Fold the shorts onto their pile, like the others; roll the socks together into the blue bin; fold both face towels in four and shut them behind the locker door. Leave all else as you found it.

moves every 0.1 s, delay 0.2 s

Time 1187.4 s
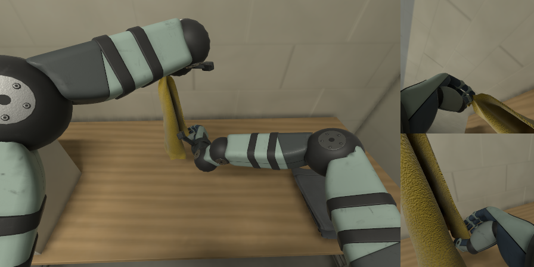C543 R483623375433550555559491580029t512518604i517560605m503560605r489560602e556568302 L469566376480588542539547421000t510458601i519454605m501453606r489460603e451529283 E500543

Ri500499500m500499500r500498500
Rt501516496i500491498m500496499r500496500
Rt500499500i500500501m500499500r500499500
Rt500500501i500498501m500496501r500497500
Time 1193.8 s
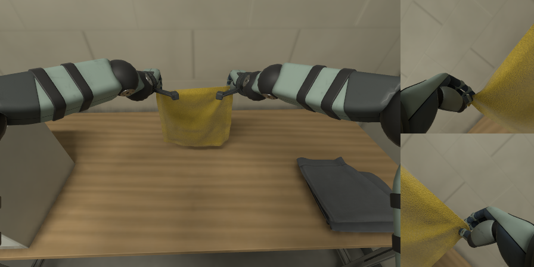C543 R522587391488588547498453588000t515538601i519550605m504549605r489544602e563535287 L461587389499588547503547412000t510458601i519455605m501453606r489460603e424537288 E500543

R500509498e498517500 L500509498e502516501
R500502498
hold
hold
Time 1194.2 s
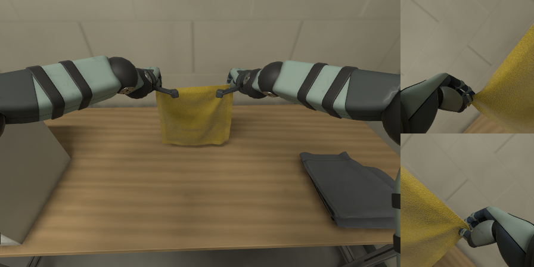C543 R522585390488588546498453588000t515538601i519550605m504549605r489544602e563535287 L461585389499588547503547412000t510458601i519455605m501453606r489460603e424537287 E500543

hold
hold
hold
hold
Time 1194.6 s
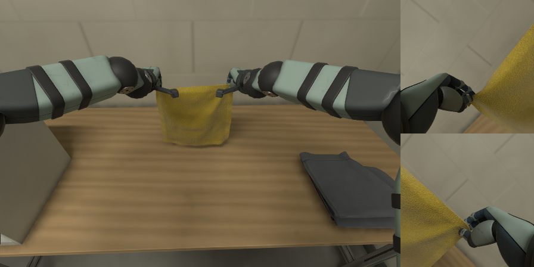C543 R522585391488588547498453588000t515538601i519550605m504549605r489544602e563536287 L461585389499588547503547412000t510458601i519455605m501453606r489460603e424537287 E500543

R500500504 L500499504
R500501510501500499500 L500500511501500500500
R500505516502500498500 L501504517502500500500
R500508518502500498500 L501506518
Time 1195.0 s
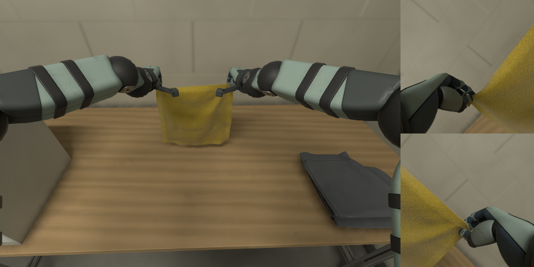C543 R522585393489588547497452588000t515538601i519550605m504549605r489544602e561537289 L461585391499588547503547412000t510458601i519455605m501453606r489460603e425538289 E500543

R500511513501501498500 L500509513501500501500
R500514506 L500511506
R500519499500501499500 L500516499
R501522496499501499500 L500521494499500499500
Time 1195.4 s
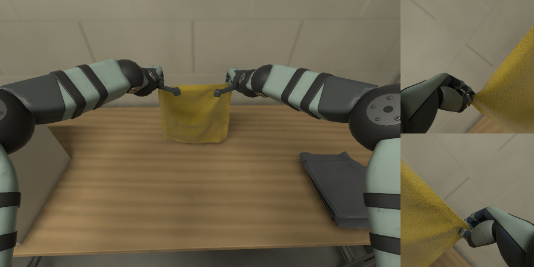C543 R522590399491587548497451587000t515538601i519550605m504549605r489544602e558541291 L461589397498587548503548413000t510458601i519455605m501453606r489460603e428541291 E500543

R500524494498500499500 L500523491497500499500
R500523492497500499500 L500522491497500500500
R501520489496501499500 L500520488496500500500
R501519486496501499500 L501519485496500500500
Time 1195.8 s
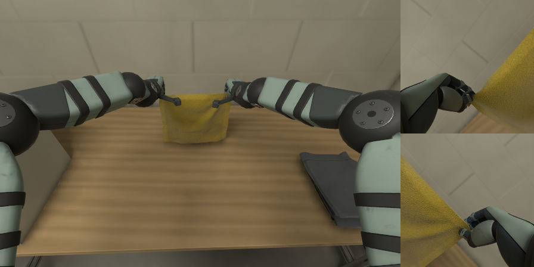C543 R522600398493588546497453588000t515538601i519550605m504549605r489544602e557545294 L461598395499589546503546411000t510458601i519455605m501453606r489460603e427544293 E500543

R501517483496500499500 L501517482496500500500
R501517481496500499500 L500517480496500500500
R502516480496500500500 L500516480496500500500
R501517479496500500500 L501516480496500500500e492505500
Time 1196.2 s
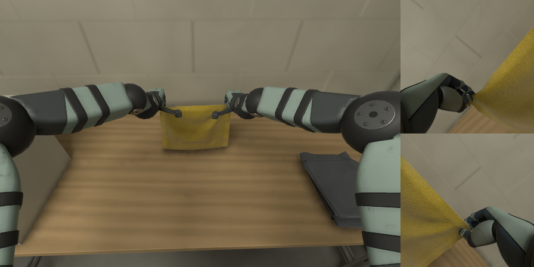C543 R522608392495591541497459591000t515538601i519550605m504549605r489544602e558545294 L461607389499591541503541409000t510458601i519455605m501453606r489460603e426545293 E500543

R501516479497500499500 L501516479496501500500e492505500
R501516480496500499500 L500517479496500500500
R501516481496500499500 L501516480496500500500
R501516481496500499500 L501516481496500500500
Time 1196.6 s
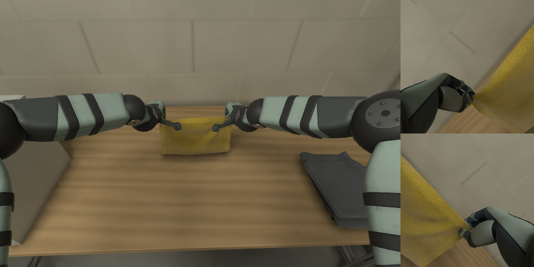C543 R523616383495593536497464593000t515538601i519550605m504549605r489544602e561544293 L461614380499593536503536407000t510458601i519455605m501453606r489460603e422546292 E500543

R500516481496500500500 L501516481496500500500
R500516482495500500500e504505502 L501516481495500500500
R501516481495500499500e504506503 L500516481495500500500
R501516481496500499500 L501516481496500499500
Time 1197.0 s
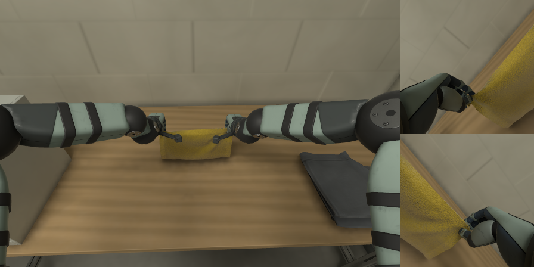C543 R523623376496595530496470595000t515538601i519550605m504549605r489544602e562544293 L462621372499595530503530405000t510458601i519455605m501453606r489460603e420546292 E500543

R501516481496500499500 L501515481496500499500
R501515481495501499500 L500515480495500500500
R501514480495501500500 L500515479495500500500
R501515480496500500500 L501514479496500500500
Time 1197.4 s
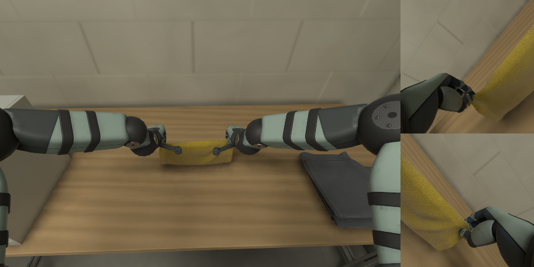C543 R523631368497597523496477597000t515538601i519550605m504549605r489544602e564545293 L462628364500597524503524403000t510458600i519455605m501453606r489460603e419547292 E500543

R501514480496500499500 L501513480496500500500
R501513479495500499500 L501513479495500500500
R501512479496500499500 L501512478495500500500
R501512479496500499500 L501511478496500500500e498505502
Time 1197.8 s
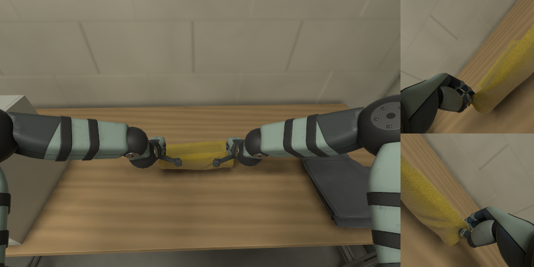C543 R523638358498599516497484599000t515537601i519549605m504549605r489544602e564546293 L462636354500599516503516401000t510458600i519455605m501453606r489460603e418548292 E500543

R501511479496500499500 L501511478496500500500
R501511479496500500500 L501511478496500500500
R501510480496500500500 L501510479496500500500
R501508482496500499500 L501508481496500500500
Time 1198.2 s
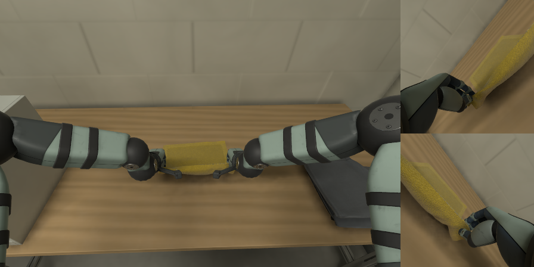C543 R524643350499599511497489599000t515537601i519549605m504549605r489544602e564546294 L462640346500599511503511401000t510458600i519455605m501453606r489460603e418550293 E500543

R500506485497500499500m500489495 L501506485497500500500
R500504489498500500500 L500504489498500500500
R500502494
Rt503528483r500499500 L500500497
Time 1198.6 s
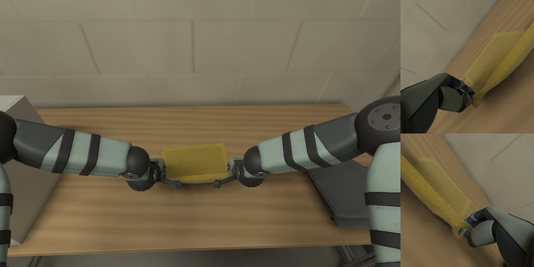C543 R524647343500600506497494600000t515537602i519549605m503549605r489544602e564547294 L463644339500600506503506400000t510458600i519455605m501453606r489460603e418550293 E500543

R500499499
Ri497479490
Rm502489494
Ri497478490
L501499500
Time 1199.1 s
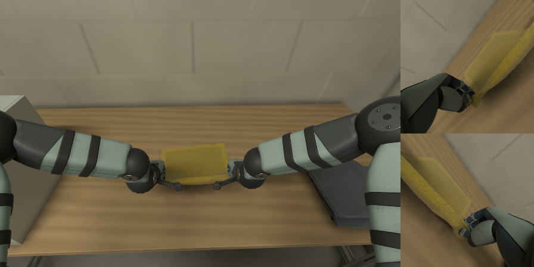C543 R524647343500600505496495600000t515537602i519550605m502549605r489543602e564547294 L463644338500600505503505400000t510458600i519455605m501453606r489460603e418550293 E500543

Rt502528482 L502498500
hold
hold
hold
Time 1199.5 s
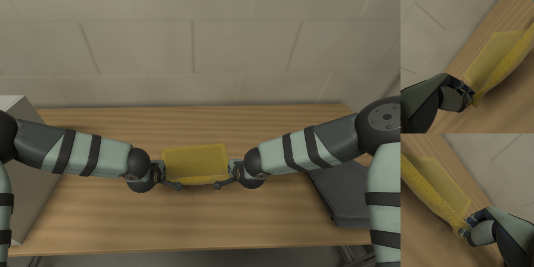C543 R524647343500600505496495600000t516537602i519550605m505549605r489543602e564547294 L463644338500600505503505400000t510458600i519455605m501453606r489460603e418550293 E500543

R500496501 L500498502
R500493505501499500500 L499496505501499500500
R499490509501497500500 L499494509501497500500
R499488512501496500500 L499492511501497500500
R499487514502496500500 L499492514502496500500
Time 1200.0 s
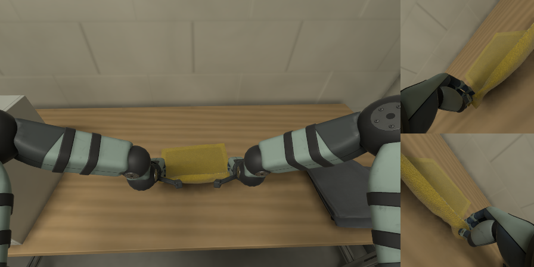C543 R524645344500600506495494600000t516537602i519550605m505549605r489543602e564546294 L463643340500600506505506400000t510458600i519455605m501453606r489460603e419550293 E500543

R499488516502496500500 L498492517502496500500
R498491518502497500500 L498493518502497501500
R498493518502498501500 L498494519502498501500
R498495519502499501500 L498495520502499500500
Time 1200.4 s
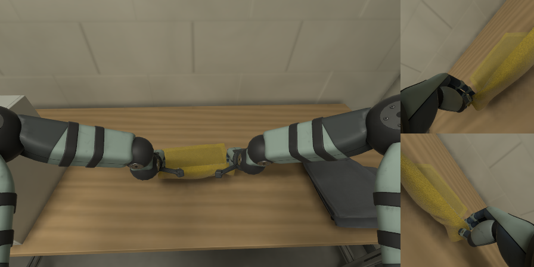C543 R523640351500600508489492599000t516537602i519550605m505549605r489543602e565545292 L462640347499600508510508401000t510458600i519454605m501453606r489460603e420549294 E500543

R498496520503500500500 L498495520503499500500e501507503
R498497520503500500500 L498496520
R498497519502500500500 L498498520503500500500
R498499520502500500500 L498499520
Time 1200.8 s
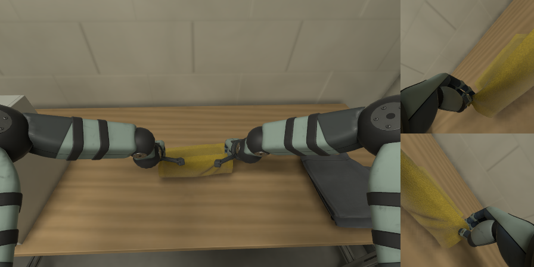C543 R522638360499599512488488599000t516537602i519550605m505549605r489543602e564546293 L461638356498599511512512401000t510458600i519454605m501453606r489460603e422550294 E500543

R498502519502500500500 L498501520502500501500
R499505519502500501500 L498504520502500501500
R499507519502500501500e495518509 L499507519502500500500
R499510518502500500500e494520509 L499509518502500500500
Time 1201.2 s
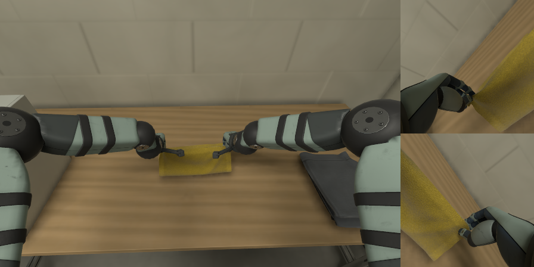C543 R522638370499599514488486598000t516537602i519550605m505549605r489543602e561549296 L461638366498599514512514402000t510458600i519454605m501453606r489460603e423552296 E500543

R498511517502500500500 L498511518502500500500
R498511516m499488494 L498512517
R499511516501500500500 L498511516501500500500
R499512515 L499511515
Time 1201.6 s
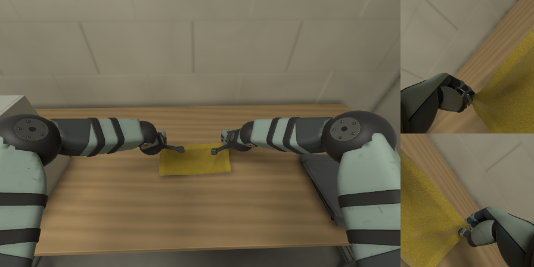C543 R521643378498599516488483598000t516537602i519550605m505549605r489543602e559557299 L460643374498599517512517402000t510458600i519454605m501453606r489460603e426557298 E500543

R499513514t503529482 L499512514
R499513513 L499513513
R498513512r500499500 L498513513
R499513510i498477489 L499513511
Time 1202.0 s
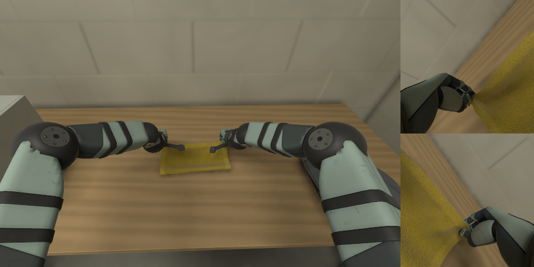C543 R520649385498599517488483598000t515537602i519550605m501548605r489543602e554564301 L459649381498599517512517402000t510458600i519454605m501453606r489460603e430564301 E500543

R499512509 L499512510
R500511508 L499510508
R500511507 L499509507
R500510506 L500509506
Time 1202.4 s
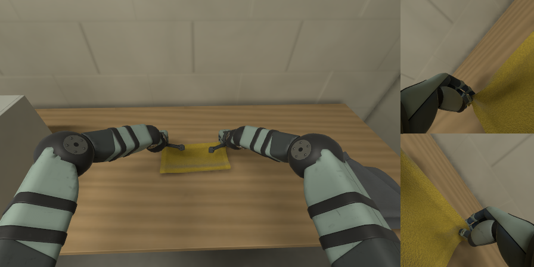C543 R520655390498599517488483598000t514538602i517550605m501548605r489542602e550573303 L459655386498599517512517402000t510458600i519454605m501453606r489460603e434570302 E500543

R500508505 L500509505
R499507503 L500509504
R499506502 L500508502
R500505501 L499506501
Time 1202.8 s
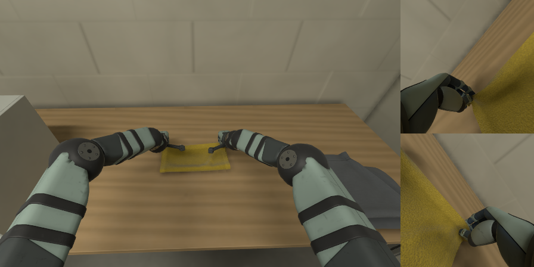C543 R520659393498599517488483598000t514538602i517550605m501548605r489542602e547580303 L458659390498599517512517402000t510458600i519454605m501453606r489460603e437576303 E500543

R501503500 L499506501
R501502499 L500504500
R500500499 L500502499
R500500498
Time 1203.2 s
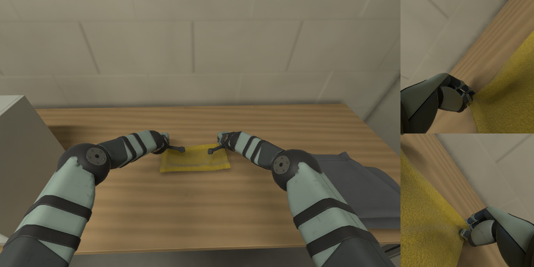C543 R520662394498599517488483598000t514538602i517550605m501548605r489542602e545584303 L458663391498599517512517402000t510458600i519455605m501453606r489460603e438580303 E500543

hold
hold
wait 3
R501498497
hold
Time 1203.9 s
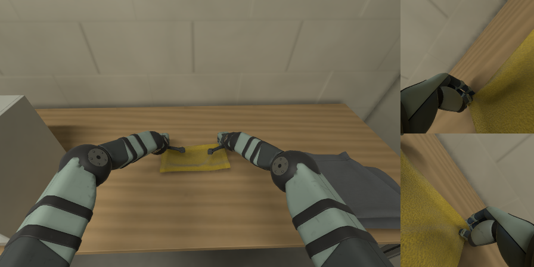C543 R519662395498599517488483598000t514538602i517550605m501548605r489542602e545585303 L458663391498599517512517402000t510458600i519455605m501453606r489460603e439581304 E500543

hold
hold
R500499499t502524487i500480492m503491496 L500499499t507477486i498519491m503512494r500499500
Rt502521489i500482493 L500499500t505489495i498511495m503507496r500496500
R500499500t501515493i501486495m502494497r500502500 L500499500t503506502i499500499m502500499r500494499
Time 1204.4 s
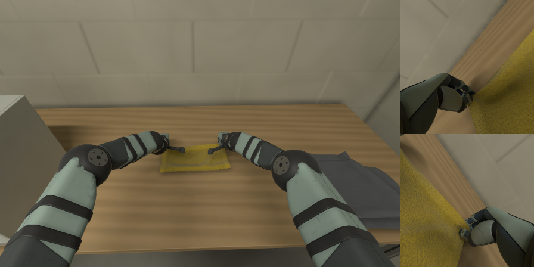C543 R520662394498599517488483598000t514538602i517550605m501548605r489542602e545584303 L458663391498598517512517402000t510458600i519455605m501453606r489460603e439580304 E500543

Rt500502499i502493498m501498499r500505500 L500499500t503511504i500498500r500493500
R500498501t497491502i499501500m500503500r500510500 L500499501t503517504i500495500m502497499r500492500
R500498501t497492502i500499500m500501500r500506500 L500498502t504516505i499497501m502501499r500496500
R500499501t497488502i500503500m500504500r500506500 L499498502t505516502i499494500m502498499r500495500
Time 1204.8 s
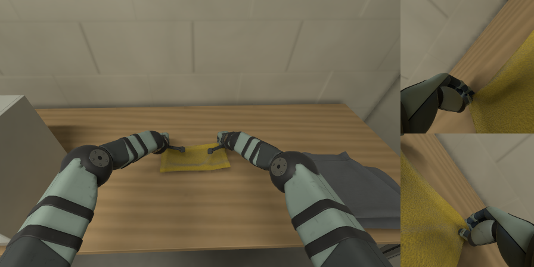C543 R519662395498599517488483598000t515537603i518550606m503548606r489544602e544585303 L458663392498598517512517402000t510459601i518453605m502450606r489455602e439581304 E500543

R500498501501500500500t498495501i500501500m500501500r500501500 L500499501501500500500t501504500i500498500m500499500r500498500
R500498501t499494500i500504499m500504499r500504500 L500499502t499502500i500496500m499495500r500495500
R500498501501500500500t500499500i500501500m500501500r500501500 L500498502501500500500t499498499i500499500m499498500r500498500
R500498501t500497500i500504500m500504500r500504500 L499498502t499502500i500496500m500495500r500495500
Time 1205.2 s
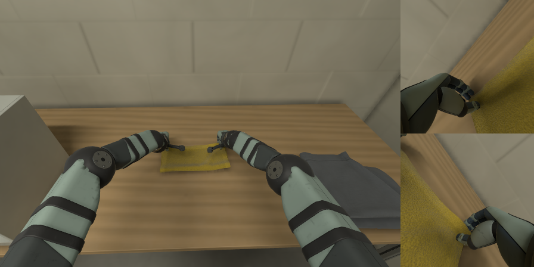C543 R519662397498598517488482598012t512527605i517551606m503552606r489552602e543587302 L458663393498598518512518402016t514477605i518448605m504449605r489449602e440582303 E500543

R500498502502500501500i500502500m500501500r500502500 L499498502501500500500t499500500i500499500m500499500r500498500
R500498502t500496500i500505500m500505500r500505500 L499498502502500501500t500504500i500496500m500496500r500496500
R500498501501500500500t500499500i500501500m500501500r500501500 L499498502t500501500i500499500m500499500r500499500
R500497500501500500500t501496500i500503500m500504500r500504500 L500498502501500500500t500504500i500495500m500495500r500496500
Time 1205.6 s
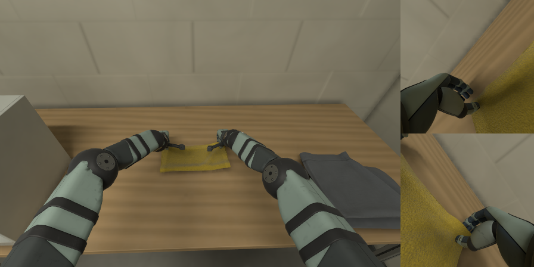C543 R519661399498598519488481597018t512524605i518554605m503554605r489555602e541590302 L458663395498598519512519402020t513477605i518445605m503445605r489444602e441584303 E500543

R500498500501500500500t501499500i500501500m500501500r500501500 L500497501t500501500i500499500m500499500r500499500
R501497500t500496500i500504500m500504500r500504500 L500497501501500500500t500504500i500496500m500496500r500496500
R500497498501500500500t500499500i500501500m500501500r500501500 L500497501t500501500i500499500m500499500r500499500
R501496498502500500500t500496500i500504500m500504500r500504500 L500497499501500500500t500504500i500496500m500496500r500496500
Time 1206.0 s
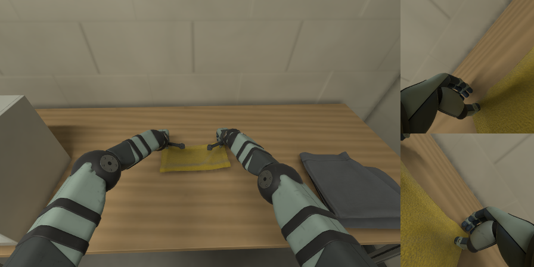C543 R519661400498598520488480597024t513521605i518557605m503558605r489558602e538595301 L457662397497598520512520403026t512480605i518441605m503441605r489441602e442585303 E500543

R501496497502500500500t500499500i500501500m500501500r500501500 L500496498502500500500t500501500i500499500m500499500r500499500
R502493497502500500500t500496500i500504500m500504500r500504500 L500493498503500500500t500504500i500496500m500496500r500496500
R501489496503500501500t500499500i500501500m500501500r500501500 L500490498503500501500t500501500i500499500m500499500r500499500
R501484495504500501500t500496500i500504500m500504500r500504500 L499485497503500501500t500504500i500496500m500496500r500496500
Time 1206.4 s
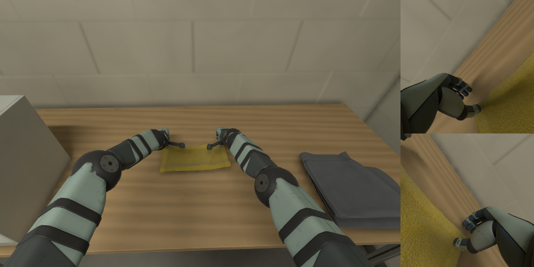C543 R519660401498598522488478597030t513518605i518561605m503561605r489561602e538595300 L458661398497598522512522403031t512482605i518439605m503438605r489438602e442585303 E500543

R501481495504500501500t500499500i500501500m500501500r500501500 L499482497504500500500t500501500i500499500m500499500r500499500
R501481496503500500500t500496500i500504500m500504500r500504500 L500482497503500500500t500504500i500496500m500496500r500496500
R500483496502500500500t500499500i500501500m500501500r500501500 L500483496502500500500t500501500i500499500m500499500r500499500
R501484495t500496500i500504500m500504500r500504500 L500483495t500504500i500496500m500497500r500496500e494490499
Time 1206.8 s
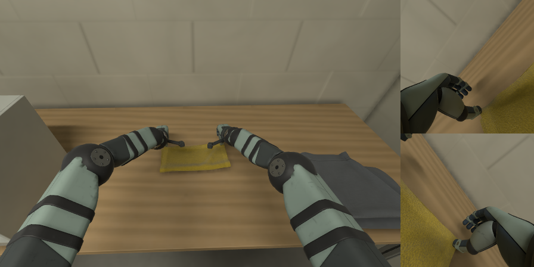C543 R519655401497596527488473595036t512515605i518564605m503564605r489564602e544584303 L457656398497596527511527404037t512485605i518436606m503435605r489435602e439579303 E500543

R501484494501500500500t500499500i500501500m500501500r500501500 L501484494501500500500t500501500i500499500m500499500r500499500e494491499
R501485494t500496500i500503500m500503500r500503500 L501486494501500501500t500504500i500497500m500497500r500497500e496493499
R501487493501500500500t500499500i500501500m500501500r500501500 L500487494501500500500t501501500i500499500m500499500r500499500
R501490494t500498500i500502500 L501490494501500500500t501502500
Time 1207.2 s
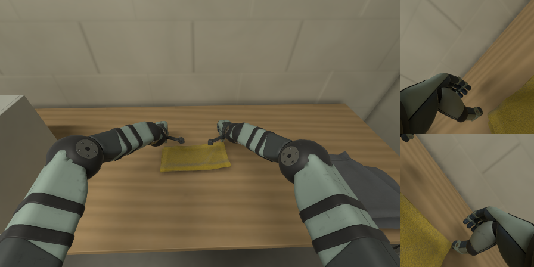C543 R519648400497596529488471595042t512512605i518566605m503567605r489567602e547576303 L458649396497596529511529405042t512488605i518433606m503433605r489433602e436573303 E500543

R501492495i500501500r500501500 L500492495
hold
R500498498
hold
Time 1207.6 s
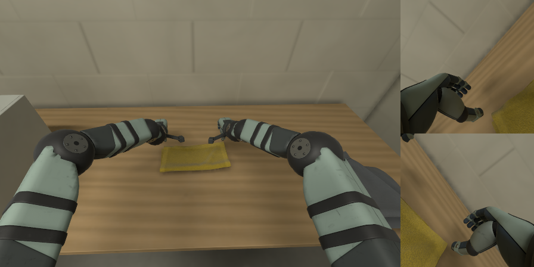C543 R519643398497595530488470595045t512511605i518568605m503568605r489568602e550571303 L458644395496595530511531406045t513489605i518432606m503432605r489432602e434569302 E500543

R500499499501500500500
hold
hold
B501500499
B503505491
